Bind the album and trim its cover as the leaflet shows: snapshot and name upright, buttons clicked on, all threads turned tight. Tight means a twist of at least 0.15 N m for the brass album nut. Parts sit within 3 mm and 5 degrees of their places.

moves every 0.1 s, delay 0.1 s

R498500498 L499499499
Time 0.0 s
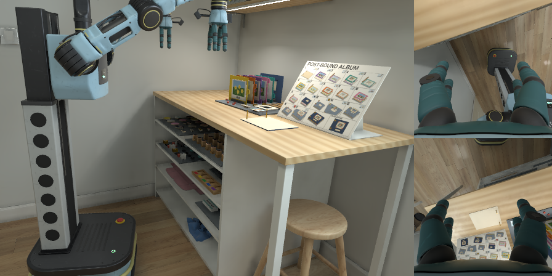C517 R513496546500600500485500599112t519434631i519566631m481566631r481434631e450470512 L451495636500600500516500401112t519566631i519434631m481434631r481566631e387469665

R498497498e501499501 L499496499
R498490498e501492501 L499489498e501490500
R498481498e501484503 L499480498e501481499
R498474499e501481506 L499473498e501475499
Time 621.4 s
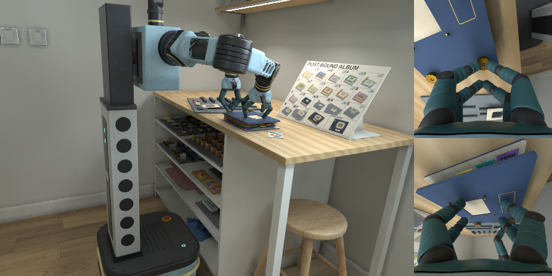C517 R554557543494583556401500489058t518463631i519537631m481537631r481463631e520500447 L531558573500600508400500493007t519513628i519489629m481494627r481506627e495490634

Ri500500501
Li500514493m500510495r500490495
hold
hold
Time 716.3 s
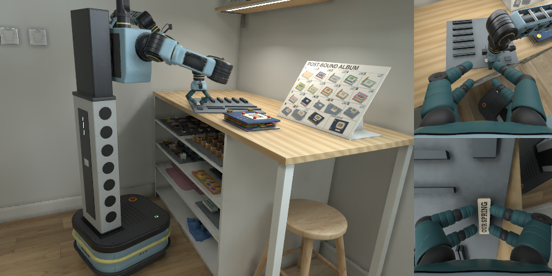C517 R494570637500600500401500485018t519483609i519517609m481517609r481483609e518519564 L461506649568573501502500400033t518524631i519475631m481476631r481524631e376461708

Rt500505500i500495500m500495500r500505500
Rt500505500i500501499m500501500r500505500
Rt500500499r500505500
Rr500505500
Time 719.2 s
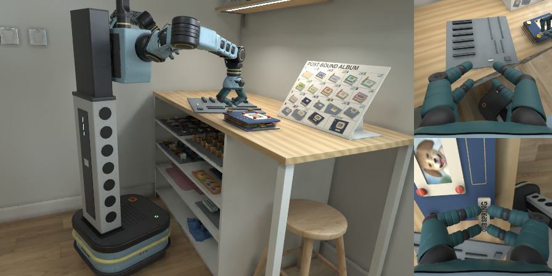C517 R535557558500600501407500463007t519490609i519514609m481514609r481490609e481484505 L461506648568573501502500400033t518524631i519475631m481476631r481524631e376461708

R522512455
R513518473499498499500
R505517488
hold
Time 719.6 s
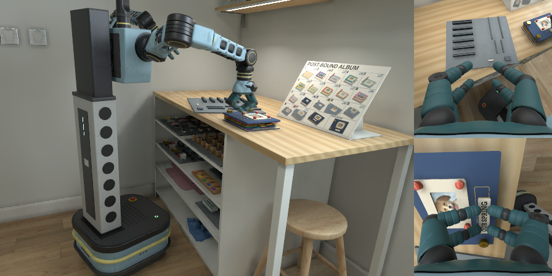C517 R542560544500600500409500459008t519490609i519514609m481514609r481490609e480484504 L461506648568573501502500400033t518524631i519475631m481476631r481524631e376461708

hold
hold
hold
hold
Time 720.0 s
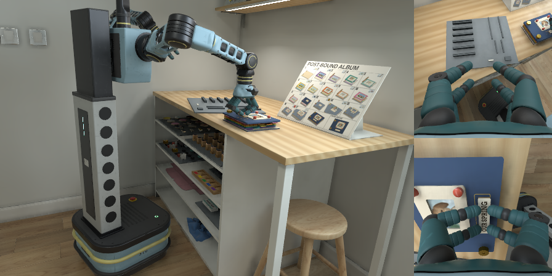C517 R542562544501600500409500459008t519490609i519514609m481514609r481490609e480484504 L461506648568573501502500400033t518524631i519475631m481476631r481524631e376461708

hold
hold
hold
R498498501
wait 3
R500503501501499501500
R501506502
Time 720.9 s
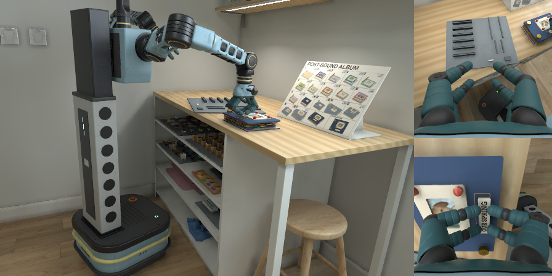C517 R542562544501600500409500459008t519490609i519514609m481514609r481490609e480484504 L461506648568573501502500400033t518524631i519475631m481476631r481524631e376461708

R501508502
R500507502
R499505501
hold
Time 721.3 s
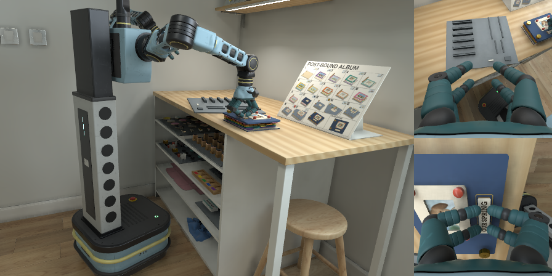C517 R543565545499600501409500458008t519490609i519514609m481514609r481490609e482485505 L461506648568573501502500400033t518524631i519475631m481476631r481524631e376461708

hold
hold
Rt500503497i500495497m500495497r500504497 L499492508
Rt500501499i500498499m500498499r500501499 L499484518
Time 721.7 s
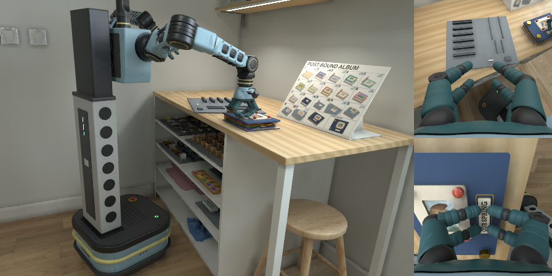C517 R543565545500600501409500458008t519490609i519514609m481514609r481490609e482485505 L461505649568573501502500400033t518524631i519475631m481476631r481524631e376461708

Rt500499500i500501500m500501500r500499500 L498474529
R499498500t500497500i500504500m500504500r500497500 L498468536
R499488500t500495500i500506500m500506500r500495500 L499464539
R498474502m500503500 L499463541
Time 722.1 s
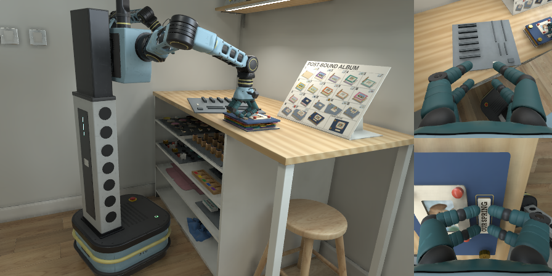C517 R543564545499600501409500458013t519487608i519517609m481517609r481487609e482485505 L461497659568573501502500400033t518524631i519475631m481476631r481524631e368465710

R491462510500496500500t500496500i500500501r500496500 L498462542
R483458520500492500500i500499500m500499500r500497500 L498464541
R474469534500487500500e496501498 L498468536
R466483545500483500500i500499500 L499475529
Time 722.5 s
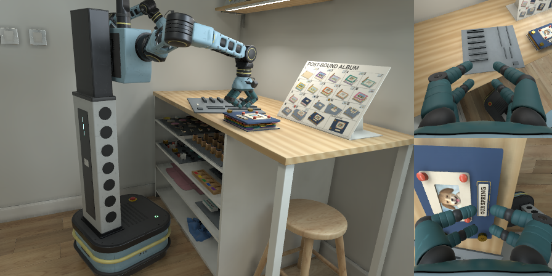C517 R539553550500600500412500452018t519483608i519518609m481517609r481483609e479483504 L461485672568573501502500400033t518524631i519475631m481476631r481524631e363468712

R460494553500481500500 L499484518
R457500556500479501500 L499491509
R456502558500479501500
R455503558501479501500
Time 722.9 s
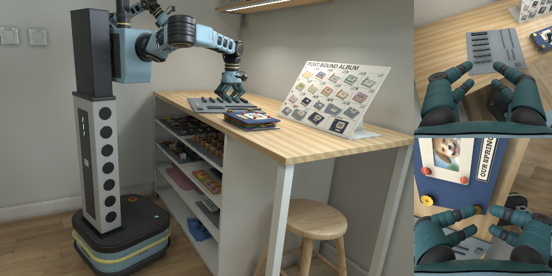C517 R527552567500600500425500434018t519483609i519517609m481517609r481483609e483485505 L461481677568573501502500400033t518524631i519475631m481476631r481524631e362468712

R455502558501479500500
R456502558501478500500
R455503558501478500500
R455503559501478501500
